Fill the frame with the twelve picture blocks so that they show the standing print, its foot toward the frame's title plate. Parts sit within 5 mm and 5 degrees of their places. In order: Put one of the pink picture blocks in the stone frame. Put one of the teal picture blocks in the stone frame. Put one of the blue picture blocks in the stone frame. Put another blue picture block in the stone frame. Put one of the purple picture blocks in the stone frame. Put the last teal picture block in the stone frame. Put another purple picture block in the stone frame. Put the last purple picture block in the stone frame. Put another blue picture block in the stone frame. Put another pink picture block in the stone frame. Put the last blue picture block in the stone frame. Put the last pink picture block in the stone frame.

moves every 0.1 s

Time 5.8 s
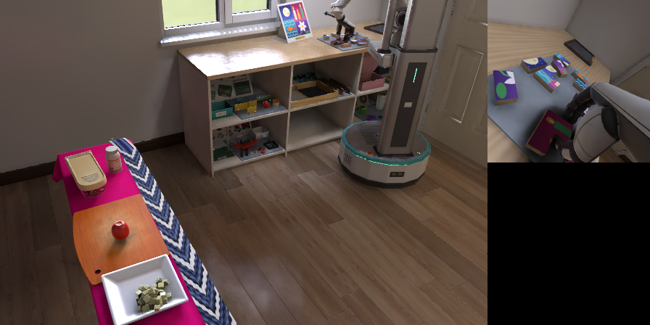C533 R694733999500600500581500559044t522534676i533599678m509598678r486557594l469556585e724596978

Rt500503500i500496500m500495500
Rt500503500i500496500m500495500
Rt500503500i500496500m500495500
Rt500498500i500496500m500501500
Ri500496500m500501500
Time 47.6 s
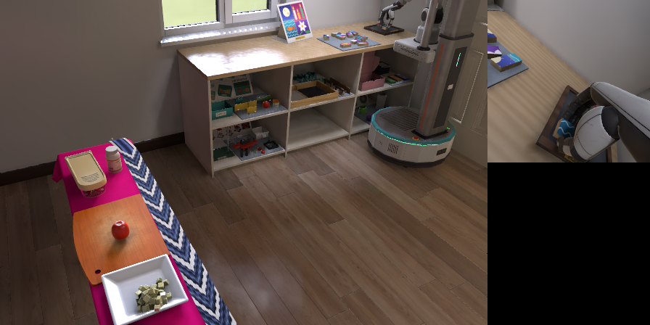C533 R799725999499600501447499585035t521538677i534594678m509595678r486561580l469560572e830590999

R501499500
hold
R501501499
R501503499
R501506499
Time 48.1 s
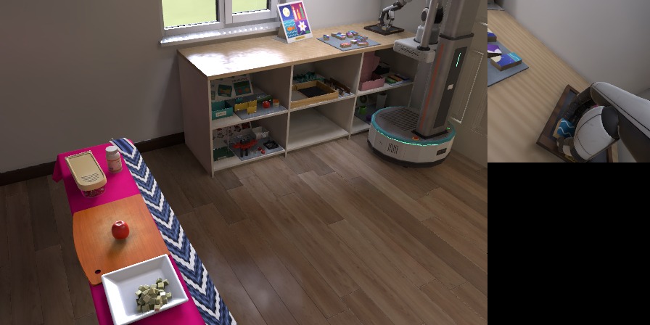C533 R799726999499600501447499585035t521538677i534594678m509595678r486561580l469560572e830590999

R500510499
R500512499
R500512499
R500507498
R500502497
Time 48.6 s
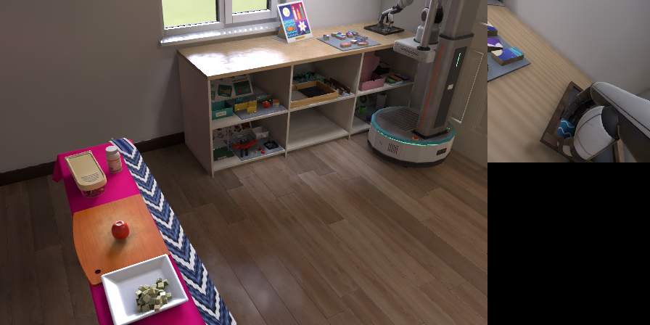C533 R799731999499600501447499585035t521538677i534594678m509595678r486561580l469560572e830592999

R500500497
hold
hold
Rt501506499i500497499m500498499
R500500499499500501500t500501500i500499500m500499500
R500500499500500500500t500499500i500501500m500501500
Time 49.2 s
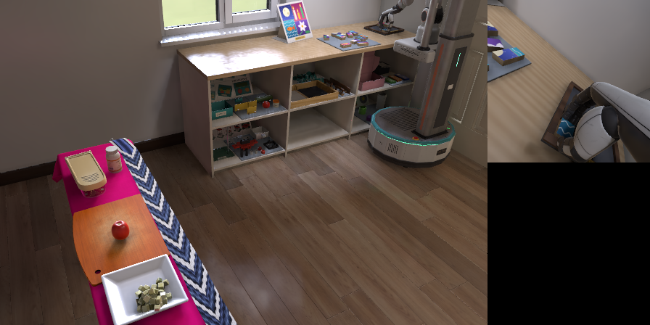C533 R799731999499600501447499585035t521538677i534595678m509595678r486561580l469560572e830592999

Rt500498500i500502500m500501500
Rt500498500i500502500m500502500
Rt500497500i500502500m500503500
R501498499t500491500i500507500m500508500r500498503l500499502
R501496499t500484500i500514500m500512500r500497509l501497507
